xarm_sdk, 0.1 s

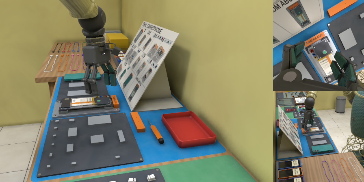R 698 68 69, 7 -9 -99, -76 -65 0, 87. Camera 603 -649 359, 28 88 -39, 96 -29 2
arm.set_servo_cartesian([698.2, 67.9, 69.2, 179.8, -6.8, -49.6])
arm.set_gripper_position(659)

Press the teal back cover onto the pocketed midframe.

arm.set_servo_cartesian([689.2, 128.3, 69.0, 180.2, -5.0, -38.7])
